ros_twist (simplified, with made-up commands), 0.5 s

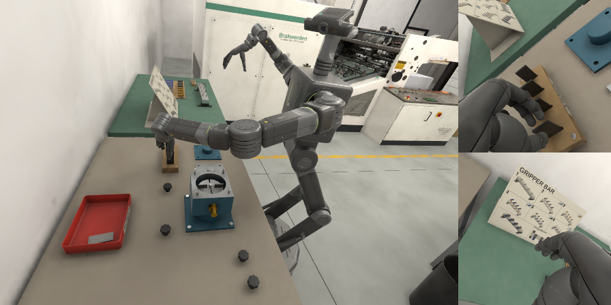R 333 -386 365, 0 0 -100, 100 0 0, 96, tips 15 -12 123, 21 106 124, 4 106 125, -13 107 122, -28 104 102. L 580 151 80, 0 0 -100, -22 97 0, 15, tips 15 -32 125, 24 -62 126, 6 -61 125, -10 -40 66, -21 -39 60. Base. Camera 373 945 641, -5 -84 -54, -99 -2 13

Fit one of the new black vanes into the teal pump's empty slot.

right_twist: {linear: {x: 0.000, y: 0.000, z: 0.000}, angular: {x: 0.00, y: 0.00, z: 0.00}}
right_gripper: {position: 0.096}
right_thumb: {thumb_x: 0.000, thumb_y: 0.000, thumb_z: 0.000}
right_index: {index_x: 0.000, index_y: 0.000, index_z: 0.000}
right_middle: {middle_x: 0.000, middle_y: 0.000, middle_z: 0.000}
right_ring: {ring_x: 0.000, ring_y: 0.000, ring_z: 0.000}
right_little: {little_x: 0.000, little_y: 0.000, little_z: 0.000}
left_twist: {linear: {x: 0.000, y: -0.001, z: -0.002}, angular: {x: 0.00, y: 0.00, z: 0.00}}
left_gripper: {position: 0.003}
left_thumb: {thumb_x: 0.000, thumb_y: -0.012, thumb_z: 0.000}
left_index: {index_x: 0.000, index_y: 0.012, index_z: 0.000}
left_middle: {middle_x: 0.000, middle_y: 0.010, middle_z: 0.000}
left_ring: {ring_x: 0.000, ring_y: 0.000, ring_z: 0.000}
left_little: {little_x: 0.000, little_y: 0.000, little_z: 0.000}
cmd_vel: {linear: {x: 0.000, y: 0.000}, angular: {z: 0.000}}
